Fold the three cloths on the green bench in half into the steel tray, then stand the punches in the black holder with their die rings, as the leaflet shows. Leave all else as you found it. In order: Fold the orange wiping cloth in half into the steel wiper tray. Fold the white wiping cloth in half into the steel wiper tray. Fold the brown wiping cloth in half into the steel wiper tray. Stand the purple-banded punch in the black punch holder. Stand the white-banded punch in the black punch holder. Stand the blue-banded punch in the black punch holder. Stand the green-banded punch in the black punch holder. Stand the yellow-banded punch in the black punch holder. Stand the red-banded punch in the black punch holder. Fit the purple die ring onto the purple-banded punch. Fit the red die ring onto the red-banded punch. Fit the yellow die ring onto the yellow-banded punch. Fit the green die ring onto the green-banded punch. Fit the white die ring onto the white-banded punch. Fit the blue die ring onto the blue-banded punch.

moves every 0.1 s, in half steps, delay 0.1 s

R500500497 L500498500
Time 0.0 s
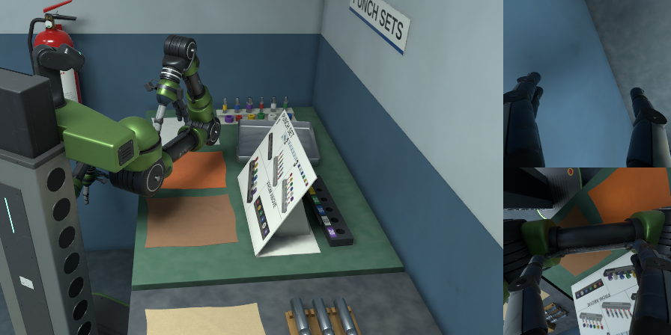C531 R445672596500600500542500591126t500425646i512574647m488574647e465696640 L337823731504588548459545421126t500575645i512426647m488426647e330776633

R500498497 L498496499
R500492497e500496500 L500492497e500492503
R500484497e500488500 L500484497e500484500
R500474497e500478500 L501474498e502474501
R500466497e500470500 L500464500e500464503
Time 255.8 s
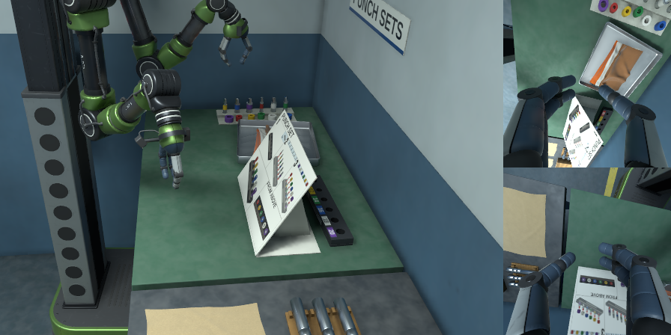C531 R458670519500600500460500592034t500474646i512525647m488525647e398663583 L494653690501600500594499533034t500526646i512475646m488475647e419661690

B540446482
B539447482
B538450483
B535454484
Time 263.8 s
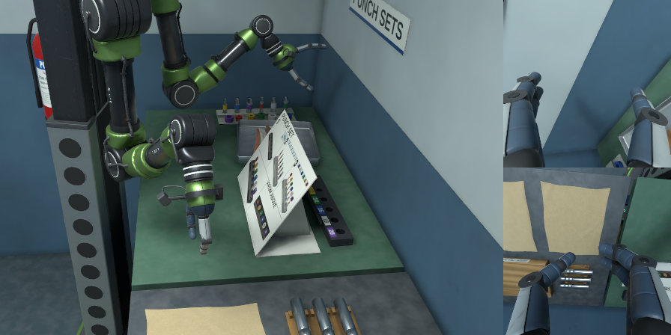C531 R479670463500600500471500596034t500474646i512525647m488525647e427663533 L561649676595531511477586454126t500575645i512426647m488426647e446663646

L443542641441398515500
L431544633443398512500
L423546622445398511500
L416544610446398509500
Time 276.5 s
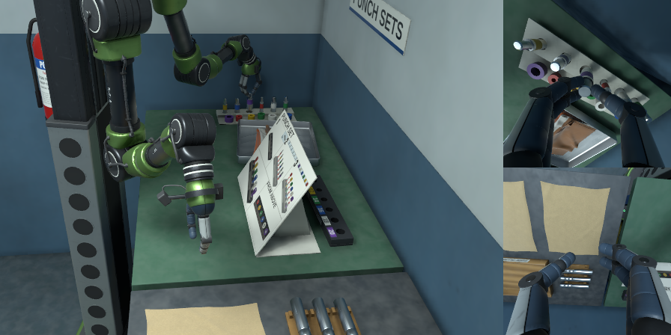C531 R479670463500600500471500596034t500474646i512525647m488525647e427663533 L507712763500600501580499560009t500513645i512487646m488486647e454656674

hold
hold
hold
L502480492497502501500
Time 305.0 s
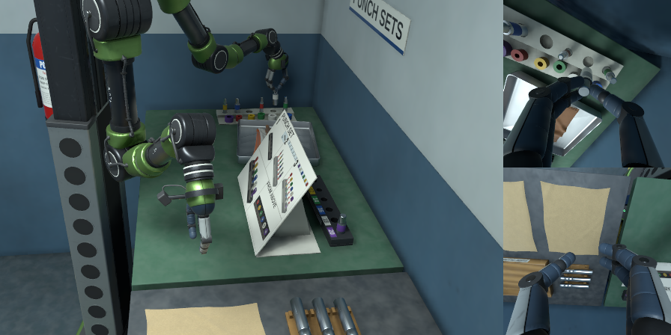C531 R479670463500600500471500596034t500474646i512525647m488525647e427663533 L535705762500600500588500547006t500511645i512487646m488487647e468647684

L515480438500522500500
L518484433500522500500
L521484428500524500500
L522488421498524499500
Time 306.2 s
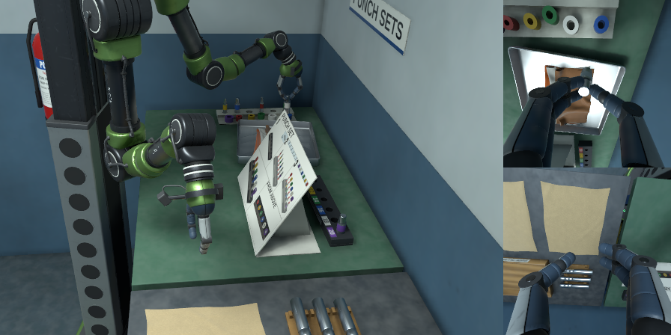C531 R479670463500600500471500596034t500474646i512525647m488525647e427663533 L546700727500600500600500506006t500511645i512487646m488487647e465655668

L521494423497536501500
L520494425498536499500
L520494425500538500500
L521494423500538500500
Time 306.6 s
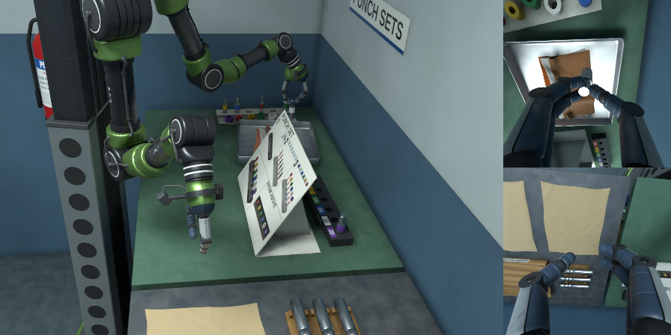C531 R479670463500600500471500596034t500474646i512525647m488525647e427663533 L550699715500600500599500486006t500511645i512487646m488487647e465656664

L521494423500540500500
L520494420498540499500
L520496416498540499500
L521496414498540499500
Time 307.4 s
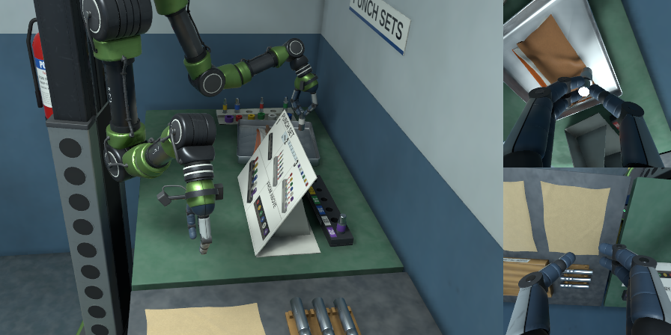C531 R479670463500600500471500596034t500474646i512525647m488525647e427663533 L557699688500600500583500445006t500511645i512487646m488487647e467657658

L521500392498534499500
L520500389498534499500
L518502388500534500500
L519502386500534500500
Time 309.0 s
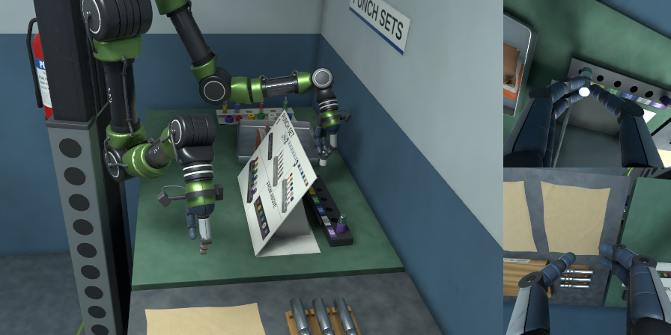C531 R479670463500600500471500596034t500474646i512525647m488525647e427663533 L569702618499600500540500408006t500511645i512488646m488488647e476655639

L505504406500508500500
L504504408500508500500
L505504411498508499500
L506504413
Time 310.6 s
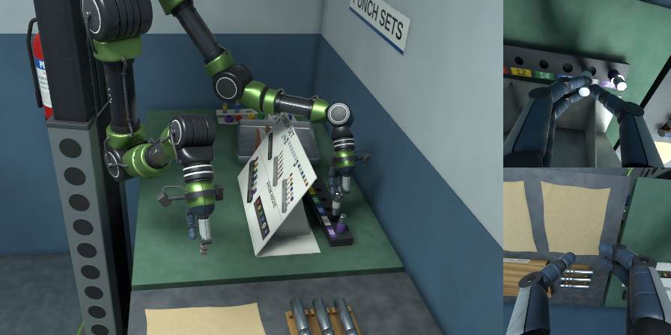C531 R479670462500600500471500596034t500474646i512525647m488525647e427663533 L573709567499600500522500403006t500511645i512488646m488488647e491643619

hold
hold
hold
hold
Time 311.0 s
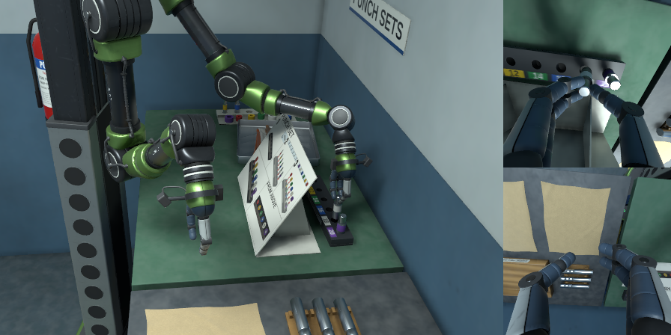C531 R479670462500600500471500596034t500474646i512525647m488525647e427663533 L574710565499600500521500402006t500511645i512488646m488488647e492642617

hold
L498498504
L499498506
hold
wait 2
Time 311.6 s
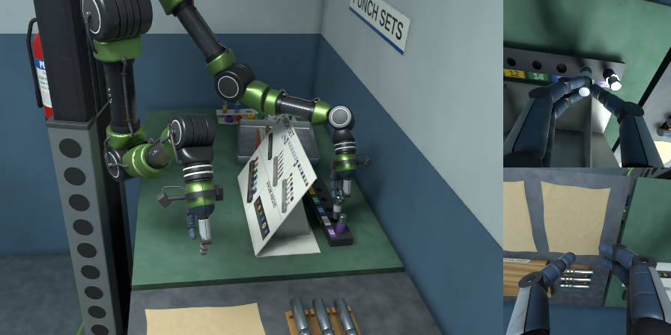C531 R479670462500600500471500596034t500474646i512525647m488525647e427663533 L574710565499600499521500402006t500511645i512488646m488488647e492642618

hold
L497498501502500501500
L497500501
L497502501502500501500
L497504501502500501500
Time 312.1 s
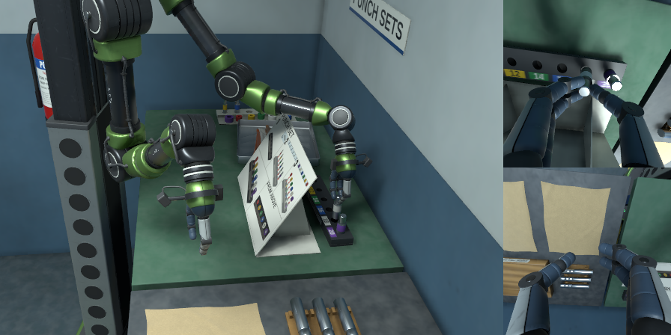C531 R479670462500600500471500596034t500474646i512525647m488525647e427663533 L574710566499600500521500402006t500511645i512488646m488488647e492642617

L497504501504500502500
L496504500
L496504500504500502500
hold
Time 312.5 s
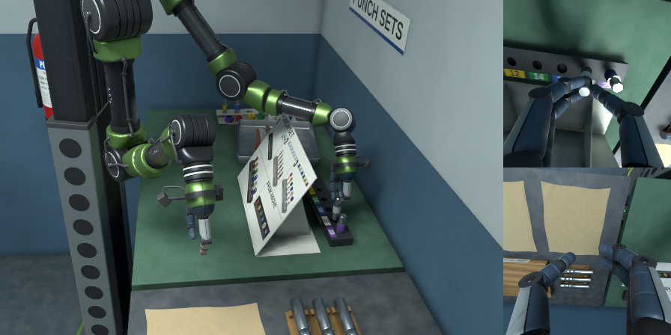C531 R479670462500600500471500596034t500474646i512525647m488525647e427663533 L574711565498600502521502402006t500511645i512488646m488488647e493641617

L497500501
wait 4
L496498503
L496500503
L496502503
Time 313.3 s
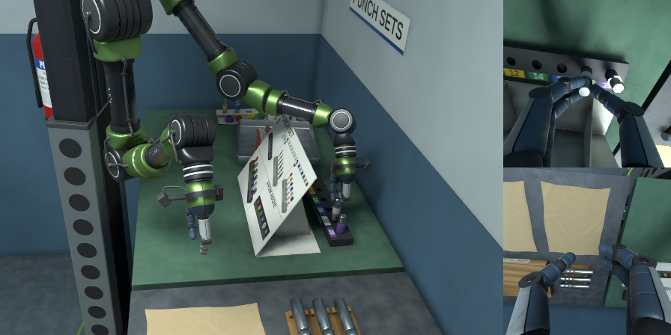C531 R479670462500600500471500596034t500474646i512525647m488525647e427663533 L573712565498600503521503402006t500511645i512488646m488488647e493641616

L496504503
L499504502
L499504502
L499504502
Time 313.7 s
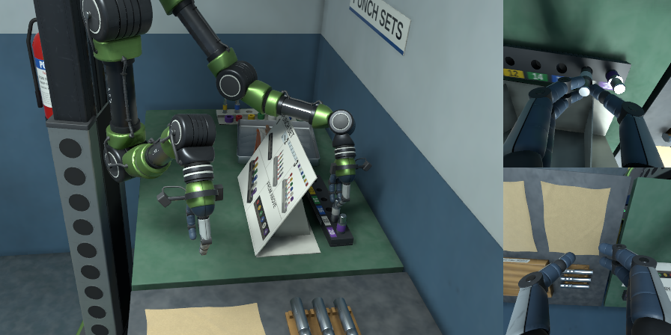C531 R479670462500600500471500596034t500474646i512525647m488525647e427663533 L573713565497600503521503402006t500511645i512488646m488488647e493641616

L497506501
L497506501
L497506501
L499504502
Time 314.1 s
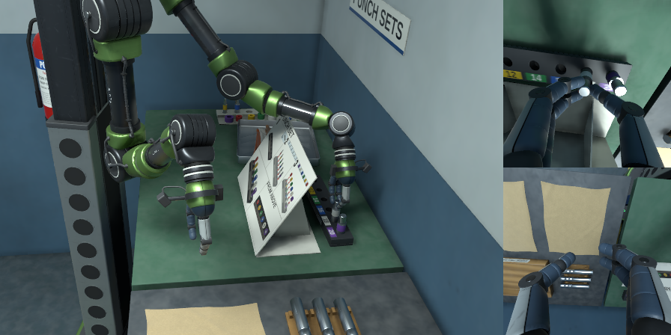C531 R479670462500600500471500596034t500474646i512525647m488525647e427663533 L573714565497600503521503402006t500511645i512488646m488488647e494640616

L498504504
L496506503
L496506503
L497506501
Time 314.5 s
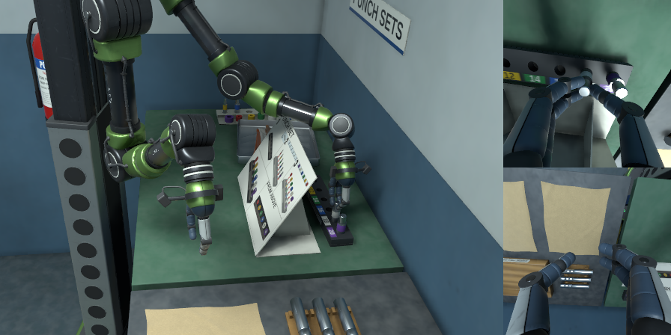C531 R479670462500600500471500596034t500474646i512525647m488525647e427663533 L573716565498600503521503402006t500511645i512488646m488488647e494640616

L499504502
L499506502
L496506503
L496506503
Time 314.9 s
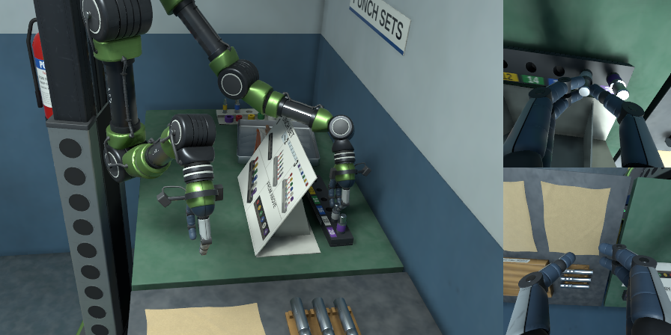C531 R479670462500600500471500596034t500474646i512525647m488525647e427663533 L573717565498600503521503402006t500511645i512488646m488488647e494639616

L496506503
L496508503
L496496503
L496496503
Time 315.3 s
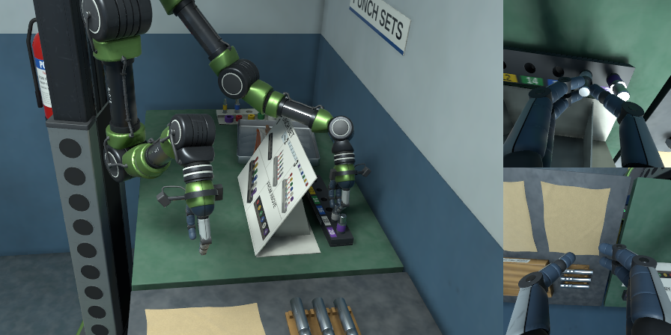C531 R479670462500600500471500596034t500474646i512525647m488525647e427663533 L574718565498600503521503402006t500511645i512488645m488488646e495639616

hold
hold
hold
hold
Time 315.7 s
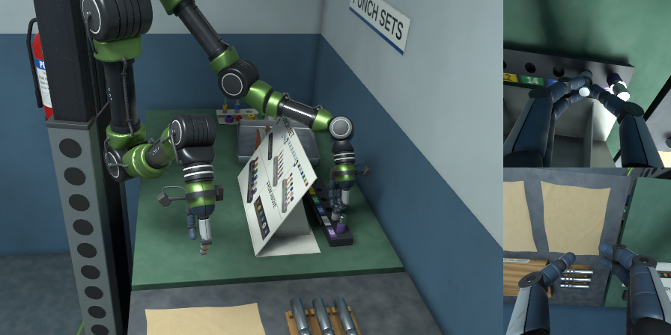C531 R479670462500600500471500596034t500474646i512525647m488525647e427663533 L573718565498600503521503402006t500511645i512488645m488488647e495639616

L496498503t500490496i500508497m500512495
Lt500497499i500502499m500503499
Lt500501500i500499500m500499500
Lt500502500i500498500m500498500
Lt500503500i500497500m500497500
Lt500505500i500496500m500496500
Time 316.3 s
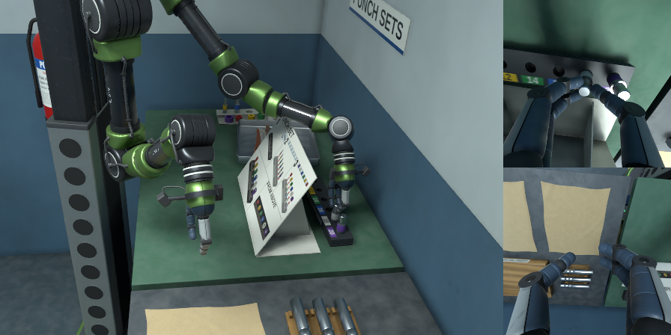C531 R479670462500600500471500596034t500474646i512525647m488525647e427663533 L573718565498600503521503402011t500514645i512486646m488486647e494639616

Lt500513499i500487500m500488499
Lt500511500i500487501m500490500
Li500493501m500493500
hold
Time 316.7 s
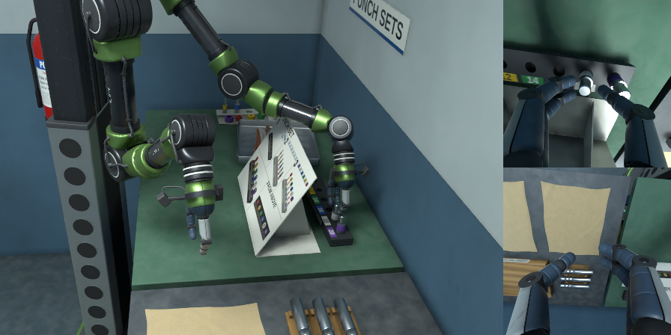C531 R479670462500600500471500596034t500474646i512525647m488525647e427663533 L573718565498600503521503402033t500525645i512474646m488476647e494639616

Li500501500
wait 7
L499492502
L497486501
L497478501
L496474503
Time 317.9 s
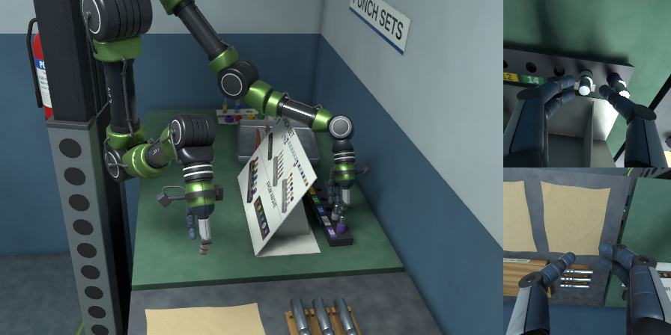C531 R479670462500600500471500596034t500474646i512525647m488525647e427663533 L573717565498600503521503402035t500526645i512474647m488475647e494639616

L499470502
L498468504
L499470502
L499474502
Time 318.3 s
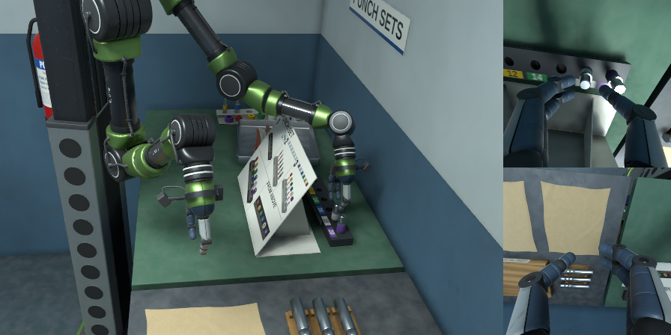C531 R479670462500600500471500596034t500474646i512525647m488525647e427663533 L573713565498600503521503402035t500526645i512474647m488475647e493641616

hold
L497490501
hold
hold
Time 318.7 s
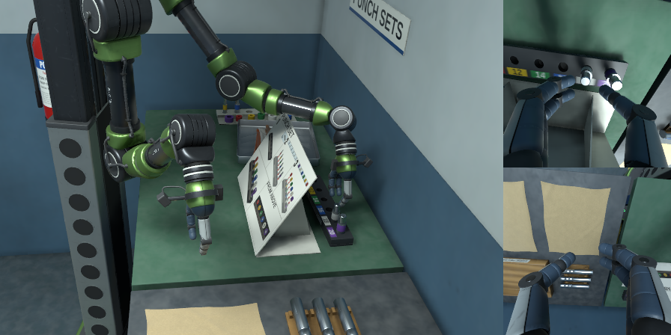C531 R479670462500600500471500596034t500474646i512525647m488525647e427663533 L574710565498600503521503402035t500526645i512474647m488475647e493641616

hold
L497494519498498499500
L497490537498494499500
L495486554496492498500
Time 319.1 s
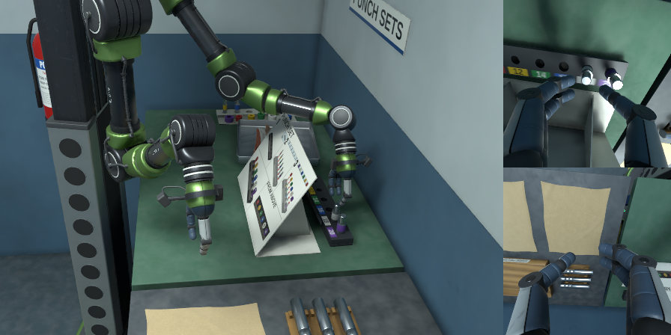C531 R479670462500600500471500596034t500474646i512525647m488525647e427663533 L573709566498600502522503402035t500526645i512474647m488475647e492641617

L495486560496490498500
L494486566496490498500
L494488571497490496500
L494490575499490497500
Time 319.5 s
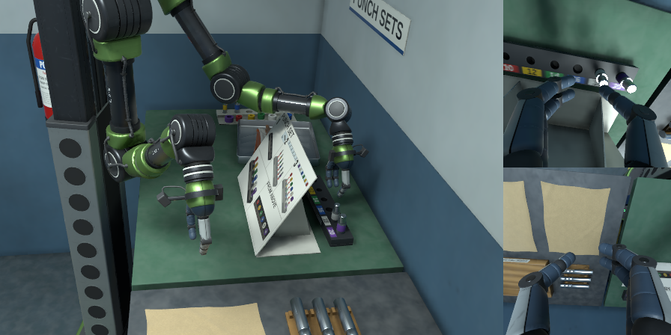C531 R479670463500600500471500596034t500474646i512525647m488525647e427663533 L573707576499600500527501404035t500526645i512474647m488475647e488646622

L492492579500490500500
L493492581500490500500
L492494588500490500500
L492496592500492500500
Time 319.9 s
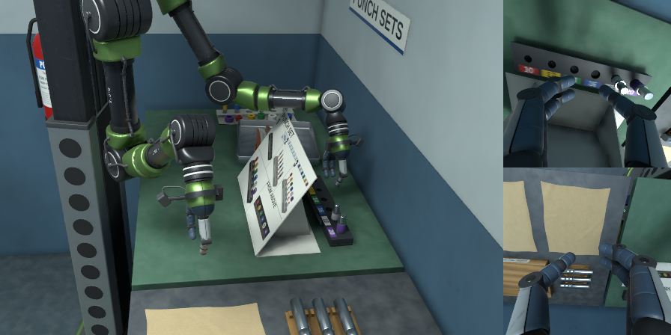C531 R479670462500600500471500596034t500474646i512525647m488525647e427663533 L572706588500600500532500405035t500526645i512474647m488475647e484650628

L493496595500492500500
L493496599500492500500
L492496601500490500500
L490496605500490500500
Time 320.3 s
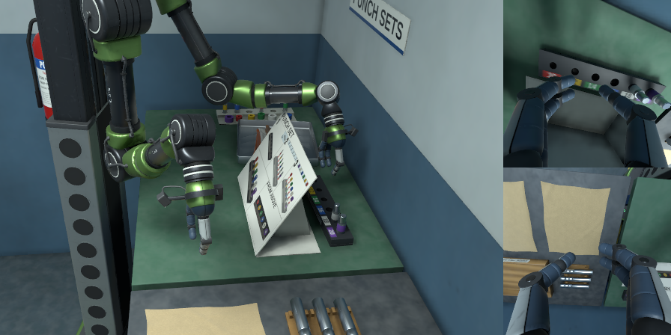C531 R479670463500600500471500596034t500474646i512525647m488525647e427663533 L571705604500600499537500407035t500526645i512474647m488475647e480653634

L487496606502490501500
L486496609502490501500
L484496608502488501500
L481496609500488500500
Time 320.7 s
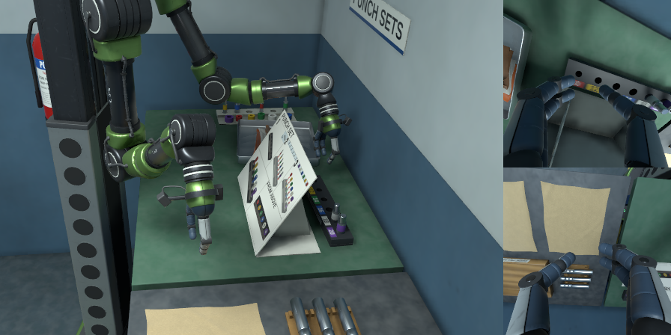C531 R479670463500600500471500596034t500474646i512525647m488525647e427663533 L569705621499600500542500409035t500526645i512474647m488475647e476655640

L477496609500488500500
L472496609500484500500
L467496606500480500500
L460496607502474501500
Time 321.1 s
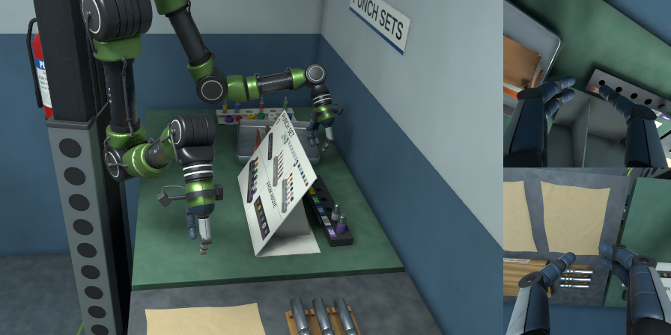C531 R479670463500600500471500596034t500474646i512525647m488525647e427663533 L566704638500600499549499413035t500526645i512474647m488475647e472657645

L455494607502468501500
L448494608502464501500
L443494610500462500500
L436494609500460500500
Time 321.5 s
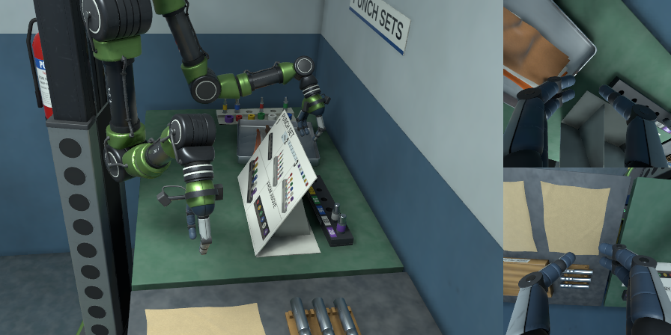C531 R479670463500600500471500596034t500474646i512525647m488525647e427663533 L559704656500600499564500423035t500526645i512474647m488475647e466659648

L434494610502460501500
L433494607502460501500
L431496606502460501500
L432496605502462501500
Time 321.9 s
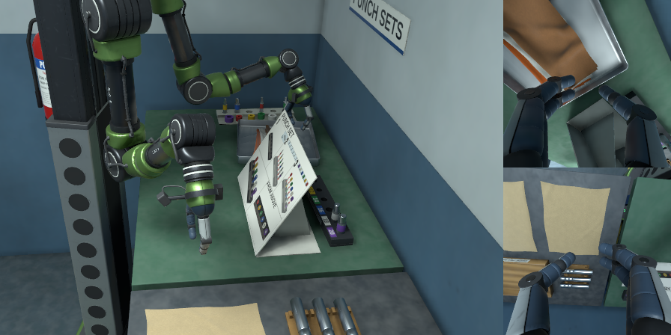C531 R479670463500600500471500596034t500474646i512525647m488525647e427663533 L548703674500600499579500439035t500526645i512474647m488475647e457661650

L431498602502462501500
L435496599502460501500
L435498595500460500500
L439498590500460500500
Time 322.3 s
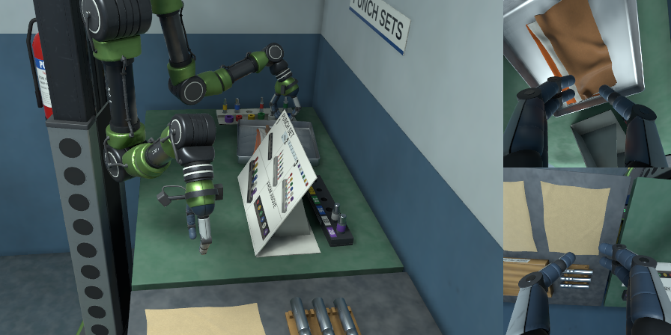C531 R479670463500600500471500596034t500474646i512525647m488525647e427663533 L538703690500600499591500458035t500526645i512474647m488475647e451662651

L439500586502460501500
L441500582502458501500
L442500580502458501500
L444500577502460501500
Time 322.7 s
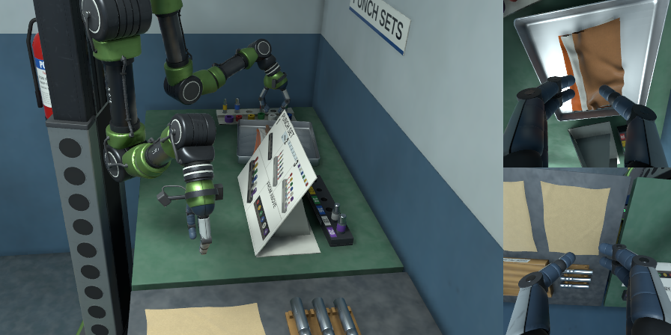C531 R479670463500600500471500596034t500474646i512525647m488525647e427663533 L528703704500600499598500480035t500526645i512474647m488475647e448662651

L444502575502460501500
L446502571502462501500
L445502569500462500500
L447502570500462500500
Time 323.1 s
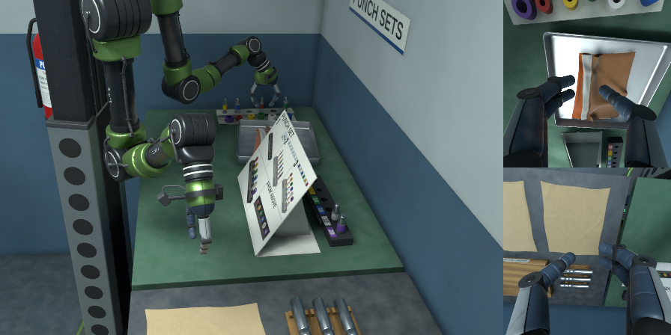C531 R479670463500600500471500596034t500474646i512525647m488525647e427663533 L520703716500600499600500502035t500526645i512474647m488475647e446662652

L448502568502464501500
L451502567502464501500
L452504565502464501500
L453504566502466501500
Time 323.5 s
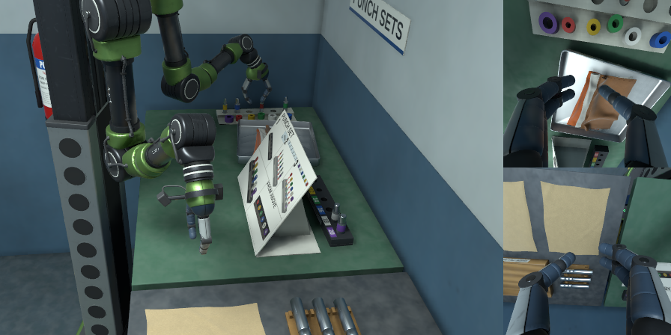C531 R479670463500600500471500596034t500474646i512525647m488525647e427663533 L512704728500600499597500522035t500526645i512474647m488475647e446662654

L453504566502466501500
L456504565500468500500
L458504566501470498500
L460506567500472500500
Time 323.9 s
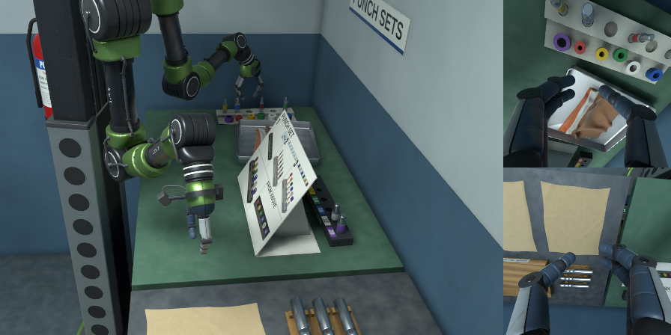C531 R479670463500600500471500596034t500474646i512525647m488525647e427663533 L505705738500600499591500540035t500526645i512474647m488475647e446662657

L460508567502472501500
L463510569502474501500
L463514569502476501500
L468516564502478501500
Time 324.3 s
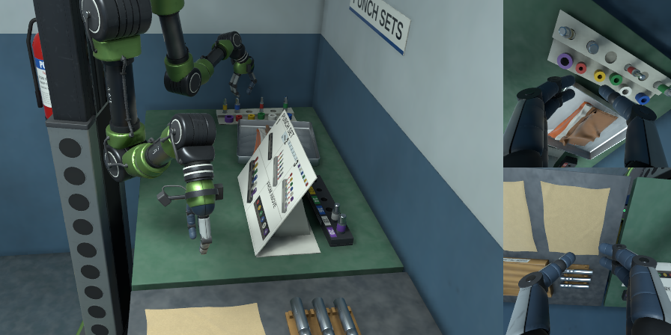C531 R479670463500600500471500596034t500474646i512525647m488525647e427663533 L499706749500600499584500554035t500526645i512474647m488475647e447661662

L473520558500480500500
L481526546500484500500
L487528536503488499500
L492522521503492499500
